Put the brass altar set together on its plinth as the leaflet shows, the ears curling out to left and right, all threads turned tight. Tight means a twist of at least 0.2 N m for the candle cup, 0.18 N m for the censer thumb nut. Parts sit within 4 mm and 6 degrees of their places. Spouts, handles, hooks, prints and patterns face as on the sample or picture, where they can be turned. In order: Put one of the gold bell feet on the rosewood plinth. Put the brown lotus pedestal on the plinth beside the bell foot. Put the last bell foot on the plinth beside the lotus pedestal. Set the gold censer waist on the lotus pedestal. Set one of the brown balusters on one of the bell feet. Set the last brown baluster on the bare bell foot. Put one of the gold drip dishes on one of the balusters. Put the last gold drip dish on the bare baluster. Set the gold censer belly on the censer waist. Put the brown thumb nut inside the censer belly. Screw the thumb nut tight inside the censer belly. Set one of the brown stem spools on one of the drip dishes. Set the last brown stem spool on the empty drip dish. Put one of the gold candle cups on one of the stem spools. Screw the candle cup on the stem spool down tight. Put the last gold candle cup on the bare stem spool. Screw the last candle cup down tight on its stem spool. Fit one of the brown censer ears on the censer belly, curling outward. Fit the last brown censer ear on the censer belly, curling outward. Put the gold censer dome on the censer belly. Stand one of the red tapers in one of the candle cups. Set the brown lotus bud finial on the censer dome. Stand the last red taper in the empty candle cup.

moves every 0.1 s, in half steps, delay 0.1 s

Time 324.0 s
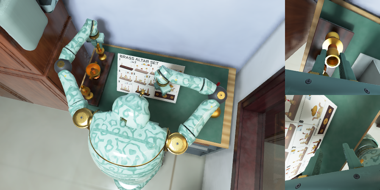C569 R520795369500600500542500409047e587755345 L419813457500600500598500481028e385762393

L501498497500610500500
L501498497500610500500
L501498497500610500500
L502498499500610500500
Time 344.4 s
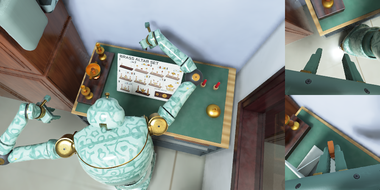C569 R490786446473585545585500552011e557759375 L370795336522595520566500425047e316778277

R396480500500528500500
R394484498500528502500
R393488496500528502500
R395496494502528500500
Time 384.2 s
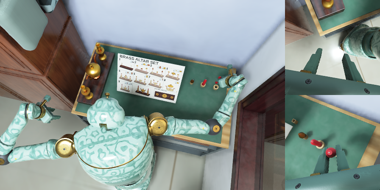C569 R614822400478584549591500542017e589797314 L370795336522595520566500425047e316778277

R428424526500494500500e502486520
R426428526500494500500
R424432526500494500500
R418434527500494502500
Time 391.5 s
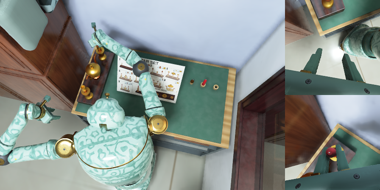C569 R417799458470584545583500556016e491767390 L369795336522595520566500425047e316778277

R500500500
hold
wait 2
R500500500500500500519
hold
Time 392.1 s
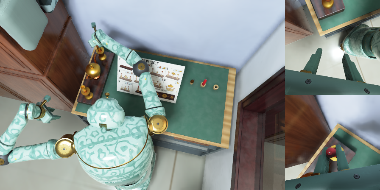C569 R417799458470584545583500556016e491766390 L369795336522595520566500425047e316778277

R500500500
hold
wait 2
R500486498498500500507
R502470498
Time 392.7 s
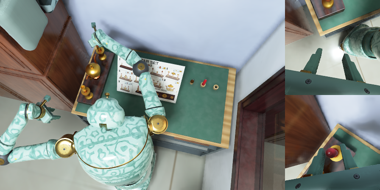C569 R417799458470584545583500556035e491766390 L369795336522595520566500425047e316778277

R502454498
R506444496
R523446482498502500500
R543456466
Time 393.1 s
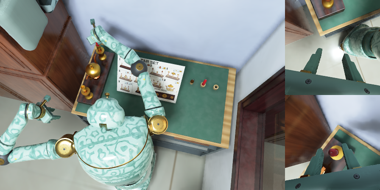C569 R418790457470584544583500556042e489762388 L369795336522595520566500425047e316778277

R568464452498504500500
R584468443496504498500
R589474439496504496500
R592482441496504498500
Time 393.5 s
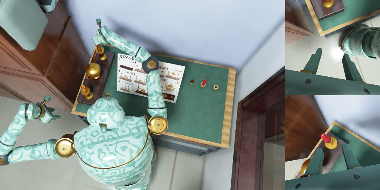C569 R431781448471585544584501554042e507755389 L369795336523595520566500425047e316778277

R596488442496504498500
R598490444496504498500
R598494446496506498500
R600498448496506496500
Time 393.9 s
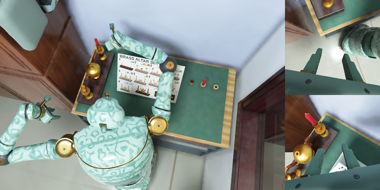C569 R454778435473586543586501551042e535753384 L369795336523595520566500425047e316778277

R600502448496506496500
R600504448496506498500
R600506448496506498500
R600508448498506498500
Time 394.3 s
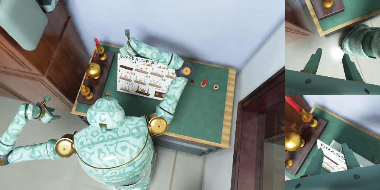C569 R472778425476587543588501548042e550755378 L369795336523595520566500425047e316778277

R598510448498506498500
R598510450496506498500
R598512450496506498500
R598516450498506498500
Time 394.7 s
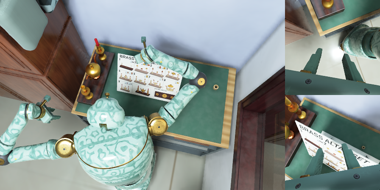C569 R494780414478588543590501544042e567760366 L369795336523595520566500425047e316778277

R598518448498506498500
R598518450498508498500
R599522452498508498500
R599524452498508498500
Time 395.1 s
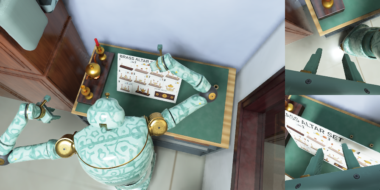C569 R517784403481588543592501539042e584773345 L369795336523595520566500425047e316778277

R599526454500508500500
R599530454500508500500
R599536458498510498500e513568415
R597540462498510498500e506562419
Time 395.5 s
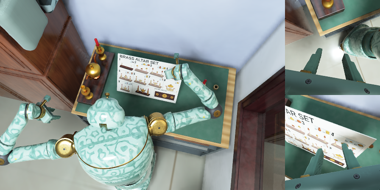C569 R536789394483588545594501534042e588784331 L369795336523595520566500425047e316778277

R596546468500510498500e499558414
R594554476500512498500e493552416
R589562487502514500500e488548423
R584572499502514500500e485544435
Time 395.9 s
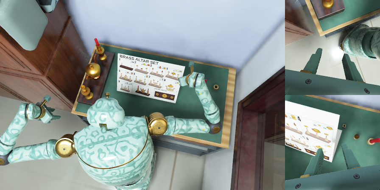C569 R559800388487588546597501526042e588800309 L369795336523595520566500425047e316779277

R574580516502516500500e484540455
R561584531504516498500e486534475
R548586544504516498500e490532495
R534586553504516500500
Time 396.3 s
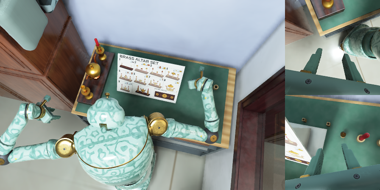C569 R572815391491587549599501517042e585806303 L370795336522595520566500425047e316778277

R523580556504514500500e499510512
R516568553504512500500e503498516
R509548541504510500500e503496518
R504532528504508498500e505490510
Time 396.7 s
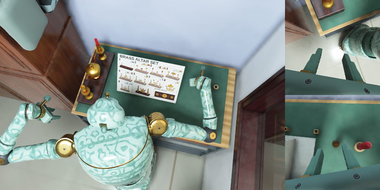C569 R578833403496586551600501506042e585808306 L369795336522595520566500425047e316778277

R501516514e504488504
hold
hold
hold
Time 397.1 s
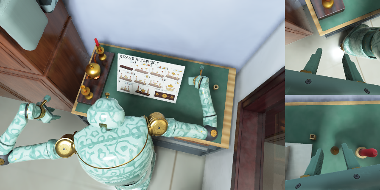C569 R578837406499585553600500503042e586807307 L369795336522595520566500425047e316778277

R500510502
R500522502502500502500
R502532502
R502536500
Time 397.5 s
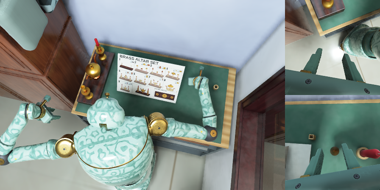C569 R579841407498585553600501503042e585808306 L369795336522595520566500425047e316778277

R500534500e500500494
R500530500e502494496
R500522498
R500516498
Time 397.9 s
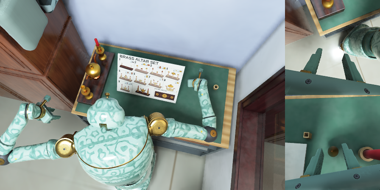C569 R579848407498585553600500503042e585808305 L369795336522595520566500425047e316779277

hold
R500502500
hold
hold
R500498500500500500460
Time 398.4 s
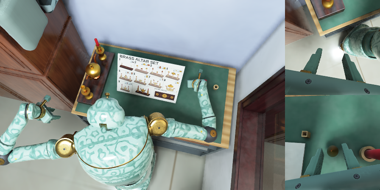C569 R579849407498585553600501503042e585808305 L369795336522595520566500425047e316779277

R500498500500500500460
R500500498500500500476
hold
hold
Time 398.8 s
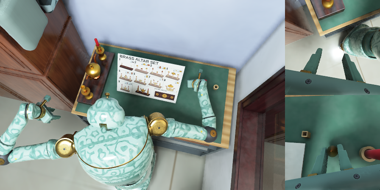C569 R579849407498584553600500503023e585808305 L369795336522595520566500425047e316779277

hold
R500486500
R500470500
R500456500
R500444498e504486506
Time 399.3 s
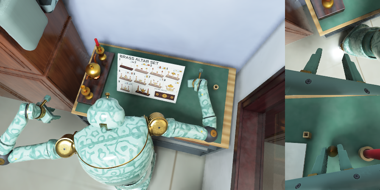C569 R579846407498585553600501503023e585807305 L370795336522595520566500425047e316779277

R497426492e504486504
R493410485e506478502
R486402473498498498500e506476504
R479400466e506478500
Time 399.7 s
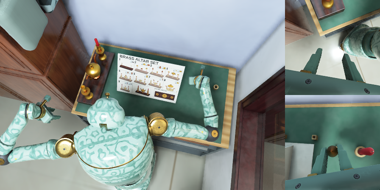C569 R578831405498584553600501503023e587803306 L370795336522595520566500425047e316778277

R473402458498498500500e506476498
R466406453496496500500e506474502
R458410453496496500500e507474509
R449414458496496500500e508470525
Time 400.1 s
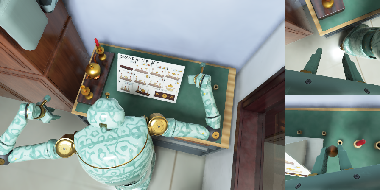C569 R571808395497586552600500505023e588797306 L369795336522595520566500425047e316778277

R437418467496496500500e511466541
R426424480496496500500e509462559
R415434493496496500500
R408442503498496500500
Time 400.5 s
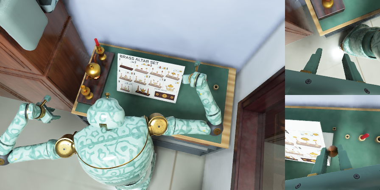C569 R557791389496587549600500508023e590788318 L370795336522595520566500425047e316778277

R401454514498496500500
R397464522500496502500
R396476526500496502500
R394484528
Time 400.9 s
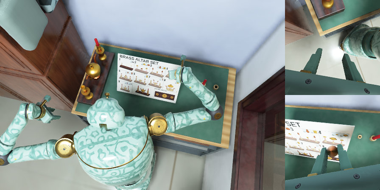C569 R538782392495588548599500510023e588780333 L369795336522595520566500425047e316778277

R394490530502496500500
R394494532
R394498530502498502500
R392504531
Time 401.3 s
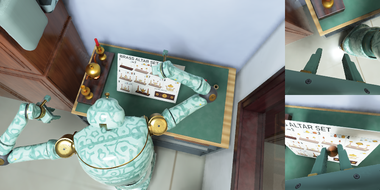C569 R512780399494587548599499512023e575767360 L369795336522595520566500425047e316778277

R394508530502498502500
R394510528504498502500
R394512528
R394516526
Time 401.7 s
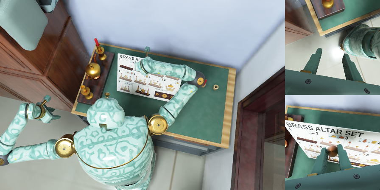C569 R490782405494587549599500513023e557763376 L369795336522595520566500425047e316778277

R394518526502498502500
R394518524504498502500
R394520524
R393520522e406488530
